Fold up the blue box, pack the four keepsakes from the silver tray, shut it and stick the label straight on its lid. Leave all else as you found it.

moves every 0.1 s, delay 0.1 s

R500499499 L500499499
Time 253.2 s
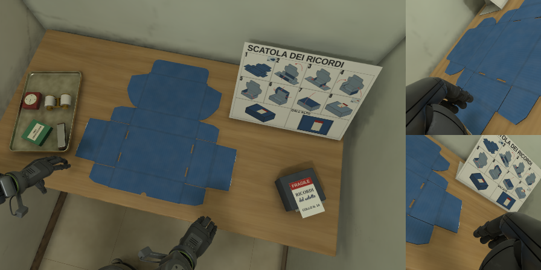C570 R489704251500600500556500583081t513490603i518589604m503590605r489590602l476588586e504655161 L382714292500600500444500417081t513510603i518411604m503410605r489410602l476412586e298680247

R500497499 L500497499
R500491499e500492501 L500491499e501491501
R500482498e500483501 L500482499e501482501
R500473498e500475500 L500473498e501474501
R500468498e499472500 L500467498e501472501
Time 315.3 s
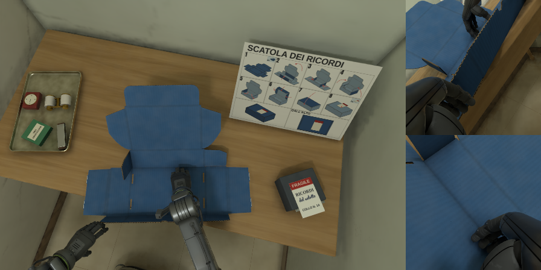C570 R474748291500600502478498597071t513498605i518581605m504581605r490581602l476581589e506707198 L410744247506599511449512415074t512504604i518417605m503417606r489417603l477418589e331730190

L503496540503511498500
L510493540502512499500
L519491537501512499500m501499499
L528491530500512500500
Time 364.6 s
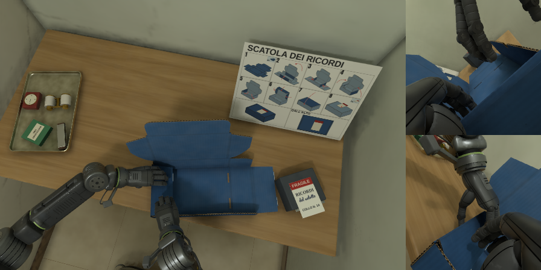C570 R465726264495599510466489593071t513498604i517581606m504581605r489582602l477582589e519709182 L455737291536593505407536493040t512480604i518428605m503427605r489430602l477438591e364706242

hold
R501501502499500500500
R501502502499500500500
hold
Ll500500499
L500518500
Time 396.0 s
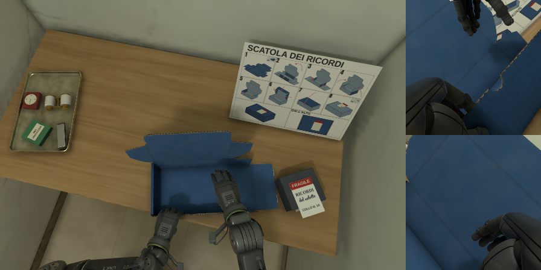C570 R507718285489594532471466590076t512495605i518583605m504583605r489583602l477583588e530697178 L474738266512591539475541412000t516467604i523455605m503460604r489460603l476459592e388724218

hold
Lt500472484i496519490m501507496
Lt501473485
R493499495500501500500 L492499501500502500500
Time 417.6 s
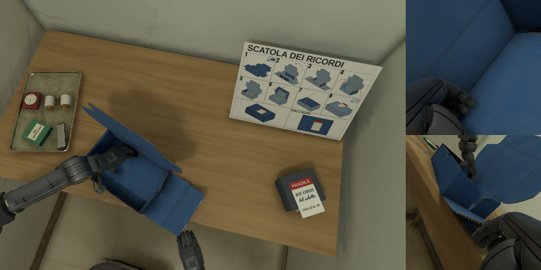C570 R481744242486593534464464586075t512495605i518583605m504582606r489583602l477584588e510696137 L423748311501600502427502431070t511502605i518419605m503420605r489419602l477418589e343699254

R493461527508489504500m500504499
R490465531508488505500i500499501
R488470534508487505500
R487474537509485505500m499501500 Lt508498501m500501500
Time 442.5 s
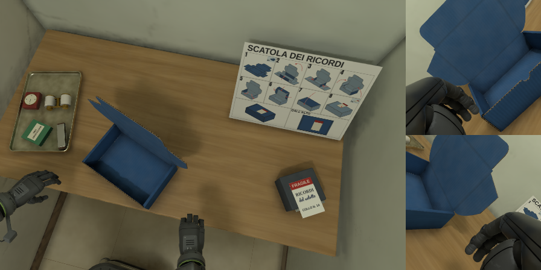C570 R484710254499598521495479598026t512520605i518558605m503559605r489559602l477561592e520696160 L383712282512598517441521422044t513489604i518433605m503433605r489432603l477430592e291692243

R500521499e500526502 L499521499e501524501
R500515499e500522503 L500515499e502519502
hold
hold
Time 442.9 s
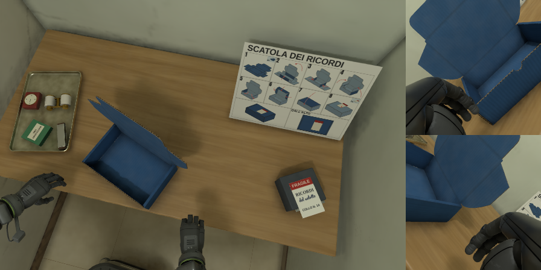C570 R484718254499598521495479598026t512520605i518558605m503559605r489559602l477561592e520705160 L382720282512598517441521422044t513489604i518433605m503433605r489432603l477430592e291700243

hold
hold
hold
hold
B504500498
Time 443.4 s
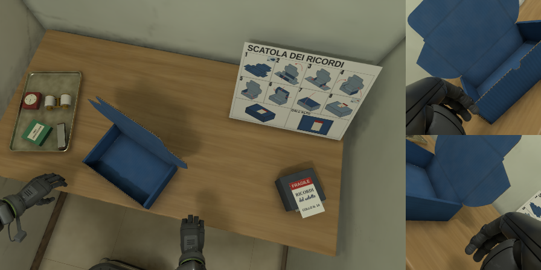C570 R485718254499598521495479598026t512520605i518558605m503559605r489559602l477561592e520706160 L383720282512598517441521422044t513489604i518433605m503433605r489432603l477430592e291701244

B514498492
B528497485
B541495478
B549494474
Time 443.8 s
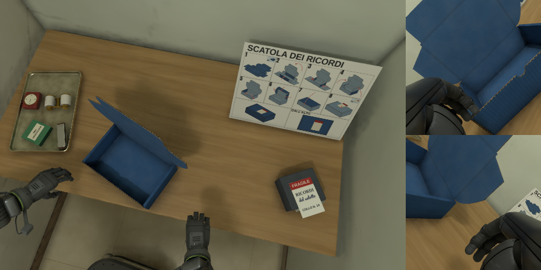C570 R490718258500598521497479598026t512520605i518558605m503559605r489559602l477561592e523706163 L389720289513598517439521424044t513489604i518433605m503433605r489432603l477430592e295701251

B553494472
B553494472
B547494474
B538495479
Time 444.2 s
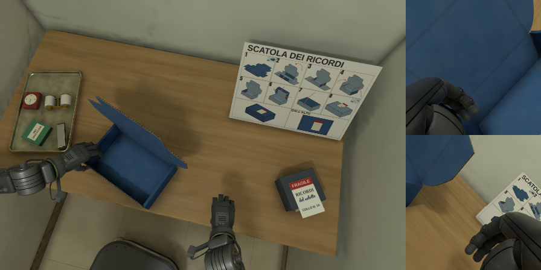C570 R508718270501598520505480598026t512520605i518558605m503559605r489559602l477561592e532706172 L409721309514598515433521429044t513489604i518433605m503433605r489432603l477430592e312701277

B525497486
B511499494
hold
hold
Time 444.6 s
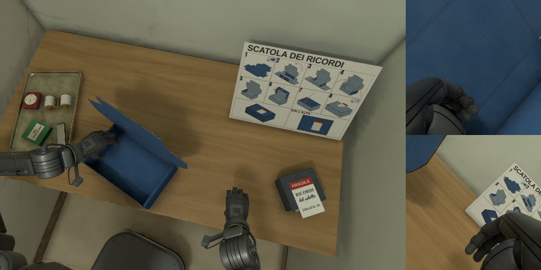C570 R515719274501598520509479597026t512520605i518558605m503559605r489559602l477561592e537706175 L418720316514598515431521431044t513489604i518433605m503433605r489432603l477430592e322701291

hold
hold
hold
hold
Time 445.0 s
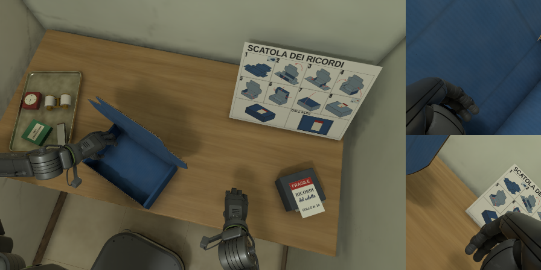C570 R515718274502598521508479597026t512520605i518558605m503559605r489559602l477561592e537706176 L418720316515598515431521431044t513489604i518433605m503433605r489432603l477430592e322701291

hold
L490501507496494503500
L482504516492488506500e499490500
Re500497501 L474505523489483508500e499483499
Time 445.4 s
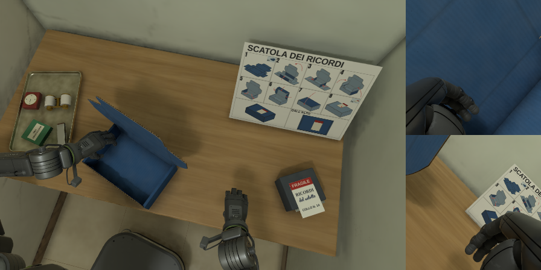C570 R515718274502598521508479597026t512520605i518558605m503559605r489559602l477561592e537706176 L416721317513598513433518428044t513489604i518433605m503433605r489432603l477430592e321701291

L473507524489482509500e499480499
Re500504502 L476512520490484508500e500485499
L482518516492488506500e499490499
L489520509496493504500e499495499
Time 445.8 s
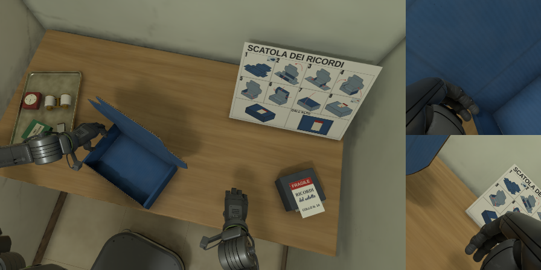C570 R515718274502598521509479597026t512520605i518558605m503559605r489559602l477561592e537705175 L407724325502600501447502415044t513489604i518433605m503433605r489432603l477430592e321696290

L494518504e499498499
L498515500500499501500
L499513499
L499513499
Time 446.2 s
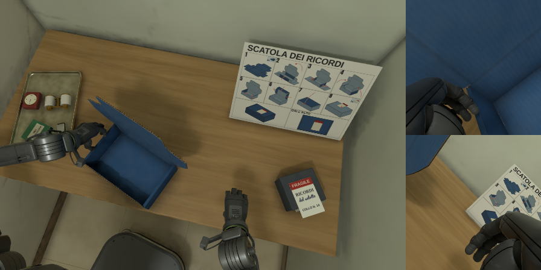C570 R515718273502598521508479597026t512520605i518558605m503559605r489559602l477561592e537706176 L405729326500600500451500413044t513489604i518432605m503433605r489432603l477430592e320694290

hold
hold
Lt500500501
hold
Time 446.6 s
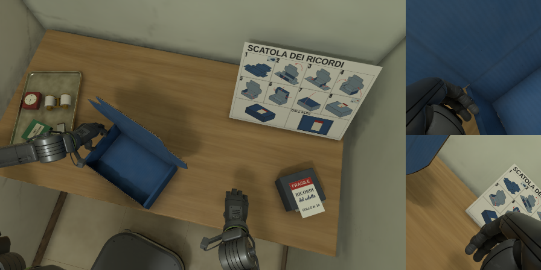C570 R515718273502598521509479597026t512520605i518558605m503559605r489559602l477561592e537706176 L406729326500600500451500413044t513489604i518433605m503433605r489432603l477430592e320694290

hold
L498512500i500500501
hold
hold
hold
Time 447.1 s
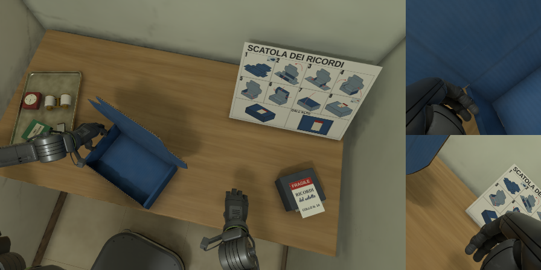C570 R515718273502598521509479597026t512520605i518558605m503559605r489559602l477561592e537706176 L406729326500600500451500413044t513489605i518433605m503433605r489432603l477430592e320694290

hold
L498510500i500499501
L498497500
L495484501499501501500e499488498
L483477505501506500500e487488489
L469475508504512499500
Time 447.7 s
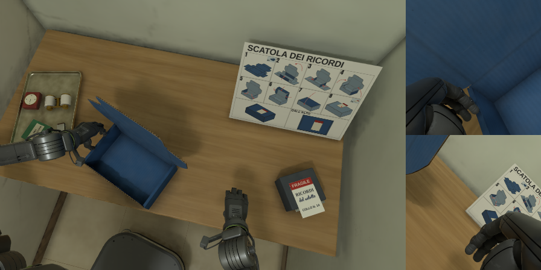C570 R515719274502598520508480598026t512520605i518558605m503559605r489559602l477561592e537706176 L405727327499600499451498413044t513489605i518432606m503433605r489432603l477430592e320694290

L456485510506517499500i500501499
L450495514507520499500
L447502516507521499500
L446504517507521499500
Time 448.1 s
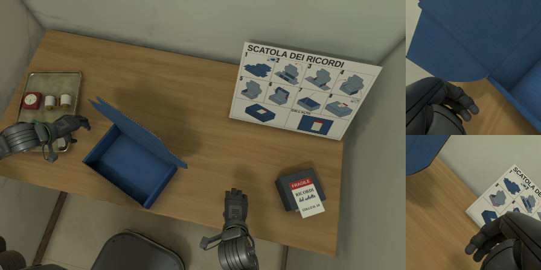C570 R515718274502598521508479597026t512520605i518558605m503559605r489559602l477561592e537706175 L390722331501600506434505425044t513489605i518433605m503433605r489432603l477430592e310694280

L446504516507521499500
L445503516507521499500
L446503516507522499500
L449503515507520499500
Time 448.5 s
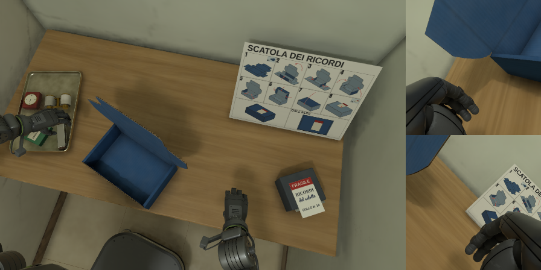C570 R515718274502598521508479597026t512520605i518558605m503559605r489559602l477561592e537706176 L372724337505599513418511444044t513489605i518433605m503433605r489432603l477430592e300697268

L464503510506514499500
L481501505
L495500501501503500500
hold
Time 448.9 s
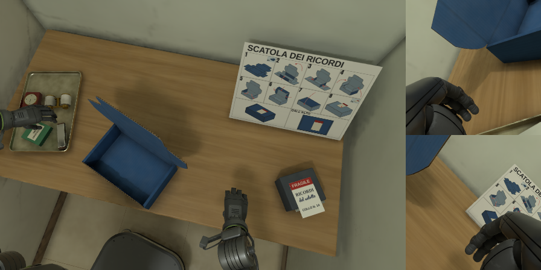C570 R514718274502598521508479597026t512520605i518558605m503559605r489559602l477561592e537706176 L360725341509598518410515459044t513489605i518433605m503433605r489432603l477430592e297698263

hold
hold
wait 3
L501500498
hold
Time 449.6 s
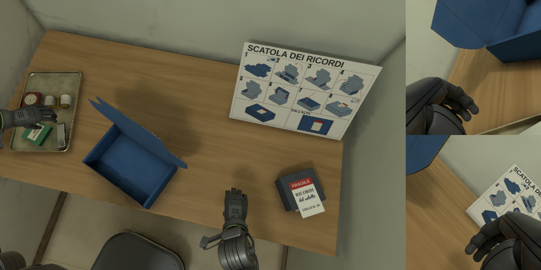C570 R515718274502598521508479597026t512520605i518558605m503559605r489559602l477561592e537706176 L360725341508598517410515459044t513489605i518433605m503433605r489432603l477430592e297698263

hold
hold
L500513500496506501500
L500527502492512502500
L501537503489516503500
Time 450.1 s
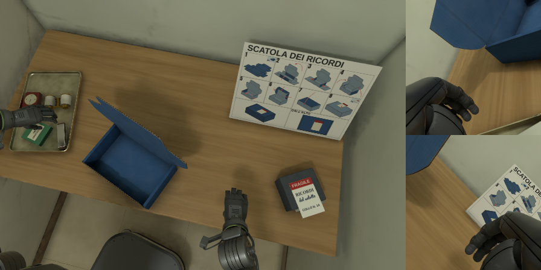C570 R515718274502598521508479597026t512520605i518558605m503559605r489559602l477561592e537706176 L361726340508598516409514460044t513489605i518433605m503433605r489432603l477430592e297698264

L501538503489516503500
L500534501493511502500
L500529499497506501500
L499524498
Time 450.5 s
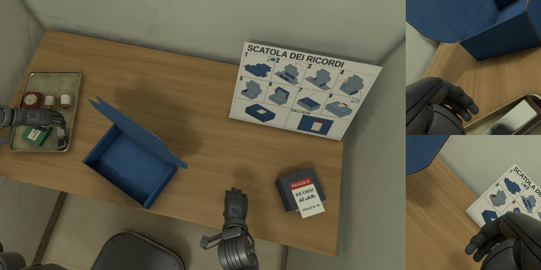C570 R515718274502598521508479597026t512520605i518558605m503559605r489559602l477561592e537706176 L361739341507600502403508476044t513489605i518433605m503433605r489432603l477430592e302699271

L499518499
L500511499
hold
L500501499
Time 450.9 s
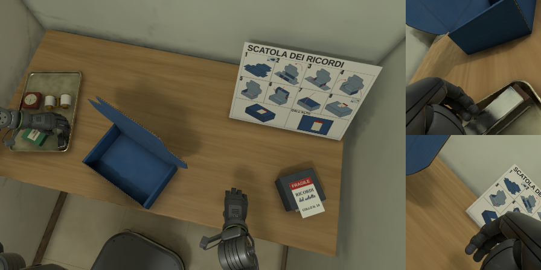C570 R515718274502598521508479597026t512520605i518558605m503559605r489559602l477561592e537706176 L361746341507600502403507478044t513489605i518433605m503433605r489432603l477430592e302700271

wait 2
Lt500498499i500503500m500503500r500503500l500502500
Lt500496499i500505500m500505500r500505500l500504500
Lt500495500m500505500r500505500
Lt500496500i500505500m500505500r500506500l500504500
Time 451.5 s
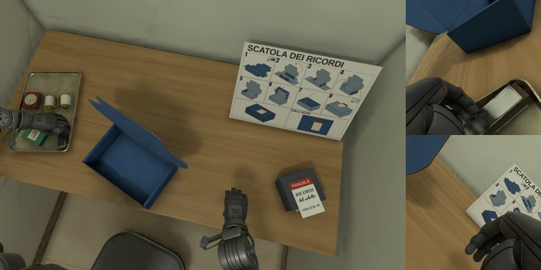C570 R515718274502598521508479597026t512520605i518558605m503559605r489559602l477561592e537706176 L361746341507600502403507478039t513487604i518435605m503435605r489435603l477432592e302700271

L500500499t500496500i500505500m500505500r500506500l500504500
Lt500496500m500505500r500506500l500504500
Lt500496500i500505500m500505500r500506500l500504500
Lt500496500i500505500m500505500r500506500l500504500
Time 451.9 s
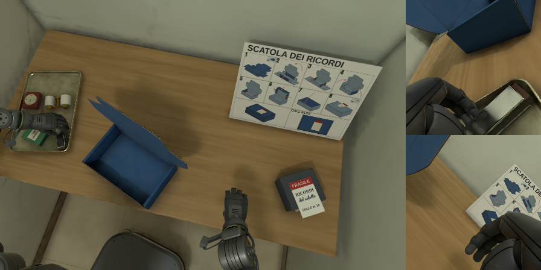C570 R515718274502598521508479597026t512520605i518558605m503559605r489559602l477561592e537706176 L361746341507600502403507478029t513482604i518441605m503441605r489442603l477437592e302700271

Lt500496500i500505500m500505500r500506500l500505500
Lt500501500i500501500m500505500r500501499l500505500
Lt500496499i500502499m500501499r500502499l500507500
Lt500487497i500505499m500502499r500503499l500506500
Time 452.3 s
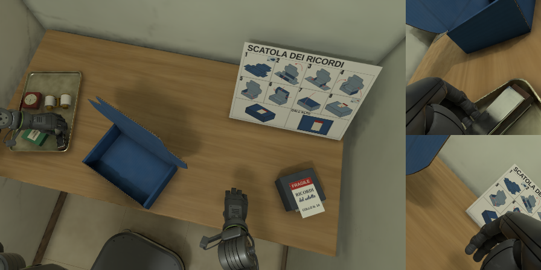C570 R515718274502598521508479597026t512520605i518558605m503559605r489559602l477561592e537706176 L361746341507600502403507478024t513482605i518445606m503446606r489447603l477442592e302700271

Lt501478494i500509497m500503498r500502499
Lt501478493i500510497m500505498r501503499
Lt501478494i499512497m500506498r501504499l500502500
Lt501479494r501503499
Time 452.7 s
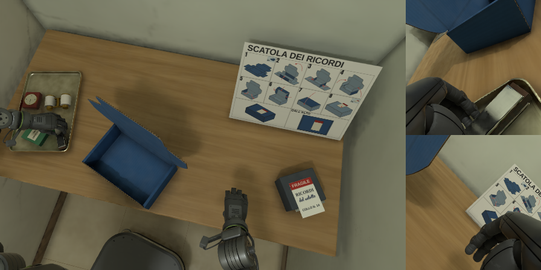C570 R515718274502598521508479597026t512520605i518558605m503559605r489559602l477561592e537706176 L361746341507600502403507478021t514479604i518445605m503446605r489447602l477448592e302700271

hold
Li500512496r500504499
hold
L500498499
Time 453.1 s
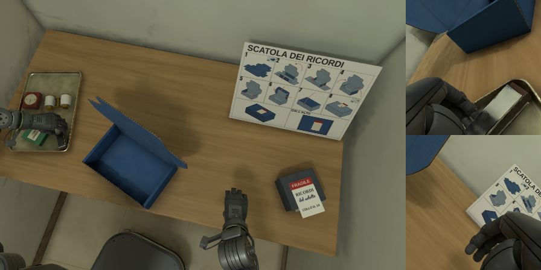C570 R515718274502598521508479597026t512520605i518558605m503559605r489559602l477561592e537706176 L361746341507600502403507478021t514479604i517445606m503446605r490447602l477450592e302700271

hold
L500497499
L500493499
L500480499
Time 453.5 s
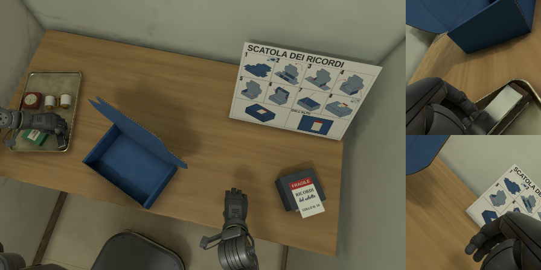C570 R515718274502598521508479597026t512520605i518558605m503559605r489559602l477561592e537706176 L361746341507600502403507478021t514479605i518445605m503446605r489447602l477450592e302700271

L500466499t499479493m501506498
L500453498506500497500
L503447496511501494500
L517452489513505493500
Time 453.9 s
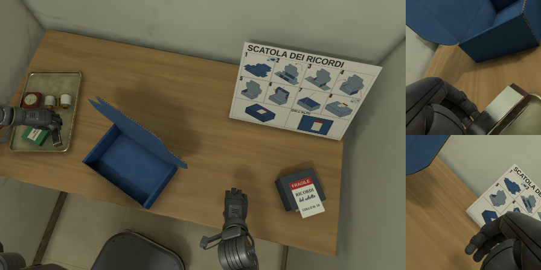C570 R515718274502598521508479597026t512520605i518558605m503559605r489559602l477561592e537706176 L361734341508599505403509478021t514479605i518445605m503446605r489447602l477450592e302699271

L533462483511511494500
L549477477506515497500
L558489475502518499500
L562496473500519501500e521495526
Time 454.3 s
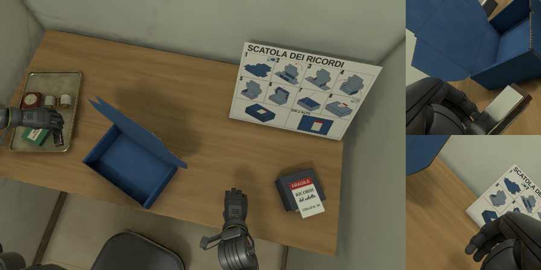C570 R515718274502598521509479597026t512520605i518558605m503559605r489559602l477561592e537706176 L373722336516598516402517492021t513479604i518445605m503446605r489447602l477450592e301697270

L562499472499519501500e524494528
L562499472499519502500e528493531
L562499472499519502500e533494533
L563499472498519502500e538494534
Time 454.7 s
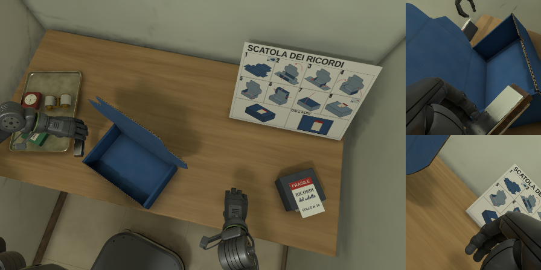C570 R515718274502598521509479597026t512520605i518558605m503559605r489559602l477561592e537706176 L394722327516598511402515514021t513479604i518445605m503446605r489447602l477450592e308696279

L563499472498519501500e543494534
L562499472498519501500e546494532
L562499472499519501500e550493530
L562499472499519501500
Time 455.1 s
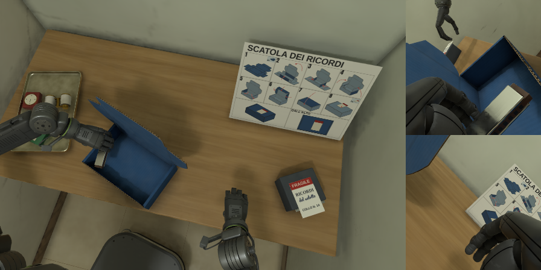C570 R515718274502598521509479597026t512520605i518558605m503559605r489559602l477561592e537706176 L416722318516599505408513536021t513479604i518445605m503446605r489447602l477450592e322693291

L559499474499518501500
L541499481499513500500
L521500490
hold
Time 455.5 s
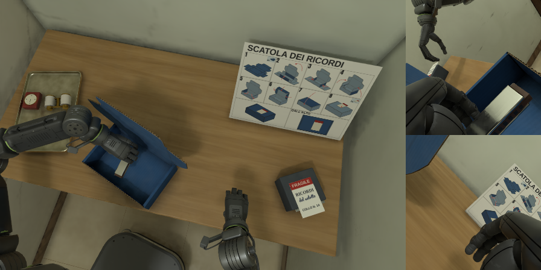C570 R515718274502598521509479597026t512520605i518558605m503559605r489559602l477561592e537706176 L435722310515599501416512553021t513479604i518445605m503446605r489447602l477450592e340692300

L499499499
hold
hold
hold
hold
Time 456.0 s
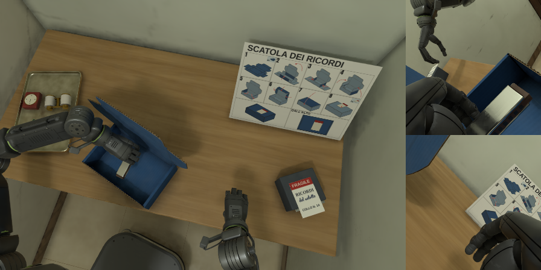C570 R515718274502598521509479597026t512520605i518558605m503559605r489559602l477561592e537706175 L435722310515599501416513554021t513479604i518445605m503446605r489447602l477450592e341692300

L498499500
hold
hold
hold
L501515498499502504500
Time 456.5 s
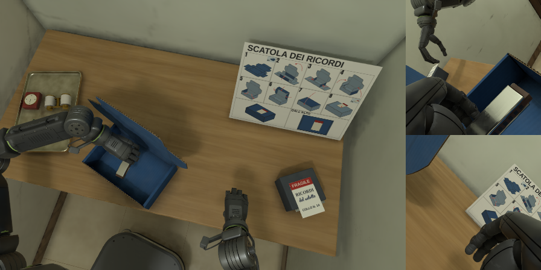C570 R515718274502598521509479597026t512520605i518558605m503559605r489559602l477561592e537706175 L435722310516599501416513553021t513479604i518445605m503446605r489447602l477450592e341692300

L502531497497503507500
L503544496496504508500e515512505
L502546497497503507500
L501542498
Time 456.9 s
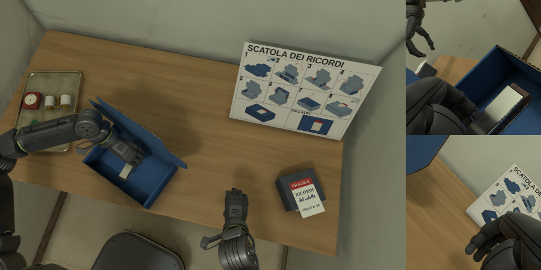C570 R515718274502598521509479597026t512520605i518558605m503559605r489559602l477561592e537706176 L436732309508600497418509556021t513479604i518445605m503446605r489447602l477450592e344695301

L500535498
L499527498
L499519499
Lt498479493r501504498
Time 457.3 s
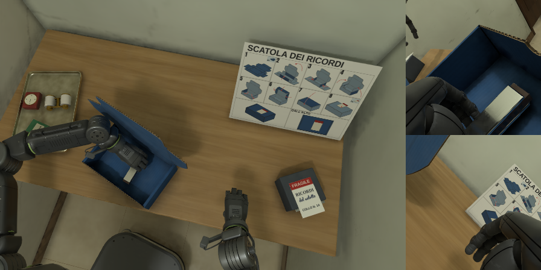C570 R515718274502598521508479597026t512520605i518558605m503559605r489559602l477561592e537706176 L436745309506600496418507557021t513479604i518445605m503446605r489447602l477450592e346700302

hold
L499500499
hold
Lr500503499
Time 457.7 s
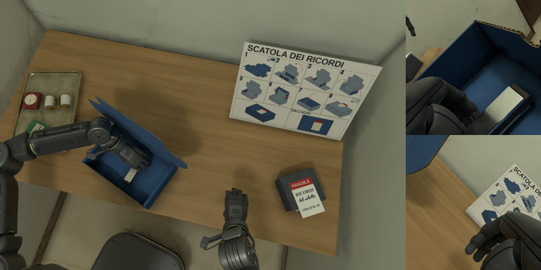C570 R515718274502598521509479597026t512520605i518558605m503559605r489559602l477561592e537706175 L436746309506600496418507557021t512479604i518446605m503446605r490447602l477450592e346701302

Lt500484496i500508498m500504499r500502499
Lt500494499i500503499m500502499r500501500
Lt500501500i500499500m500499500r501500500l500499500
Lt500501500i500499500r500499500l500498500
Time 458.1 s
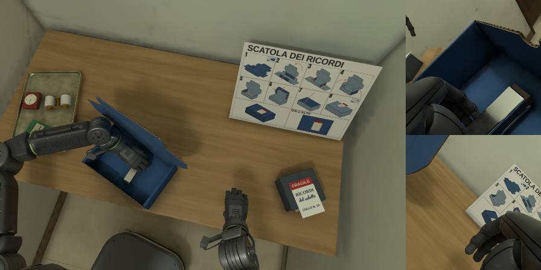C570 R515718274502598521509479597026t512520605i518558605m503559605r489559602l477561592e537706176 L436746309506600496418507557022t513480605i518445605m503446606r490446602l477450592e346701302

Lt500501500i500498500m500498500r500498500l500497500
Lt500502500i500498500m500497500r500497500l500497500
Lt500505500i500494500m500493500r500493500l500493500
Lt500508500i500491500m500490500r500490500l501488500
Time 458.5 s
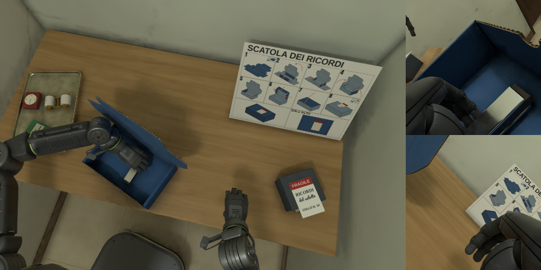C570 R515718274502598521509479597026t512520605i518558605m503559605r489559602l477561592e537706176 L436746309506600496418507557027t513482605i518442605m503443606r490444602l477446592e346701302

Lt500505500r500491500l500489500
Ll500490500
hold
Lt500499500
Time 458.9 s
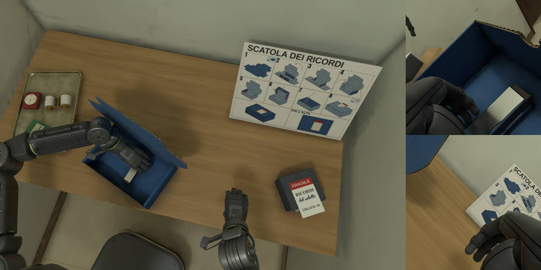C570 R515718274502598521509479597026t512520605i518558605m503559605r489559602l477561592e537706176 L436746309506600496418507557042t512488605i518434605m503434606r490434602l477433592e346701302

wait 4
L499497500
L499484500
L499468499e501485500
L499451499502500496500e494478498
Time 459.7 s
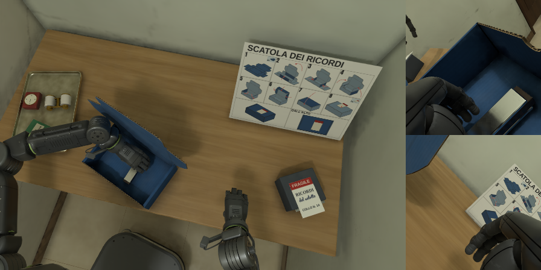C570 R515718274502598521509479597026t512520605i518558605m503559605r489559602l477561592e537706176 L436744309506600496418507557041t512487605i518434605m503434606r490434602l477431592e346701302

L495442500504499492500
L481448508505496490500
L464461517505493491500
L450479526503489494500
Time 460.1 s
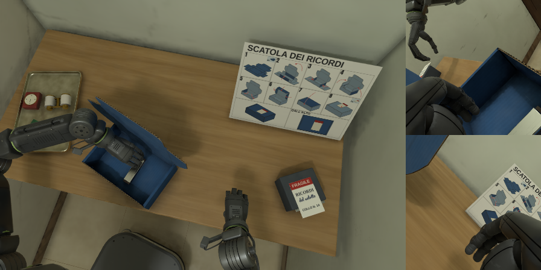C570 R515718274502598521509479597026t512520605i518558605m503559605r489559602l477561592e537706175 L433726310514599501417511555041t512487605i518434605m503434606r490434602l477431592e342694300

L443491530502487497500
L440498531501486500500e460502479
L440501531500487501500e463502478
L440501532500487501500e466501477
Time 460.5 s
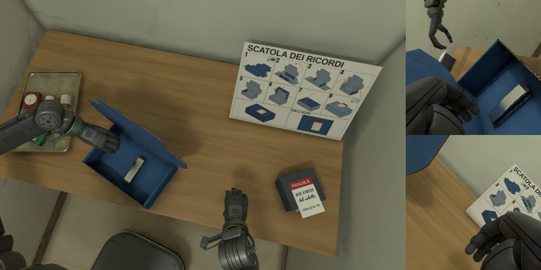C570 R515718274502598521508479597026t512520605i518558605m503559605r489559602l477561592e537706175 L414722320518598506410513542041t512487605i518434605m503434606r490434602l477431592e326694293

L440502532500486501500
L439501532501486501500
L440501533501486501500
L442501535501485501500
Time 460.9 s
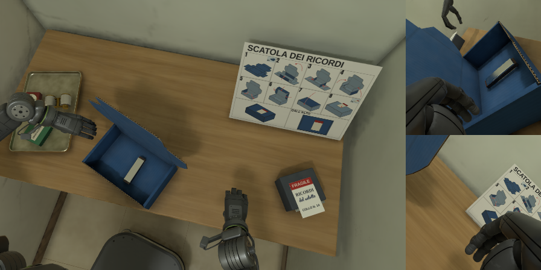C570 R515718274502598521508479597026t512520605i518558605m503559605r489559602l477561592e537706175 L393723332516598509405513527041t512487605i518434605m503434606r490434602l477431592e315695285

L445501539501483501500
L450502544501481502500
L454502548501479502500
L458502551502477502500e506497505
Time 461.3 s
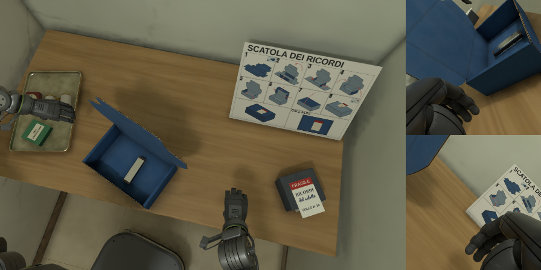C570 R515718274502598521508479597026t512520605i518558605m503559605r489559602l477561592e537706176 L374723346513598513401512507041t512487605i518434605m503434606r490434602l477431592e310696281

L460502552502477501500e510495509
L460502553502476501500
L463501550502478501500
L474501535502484501500
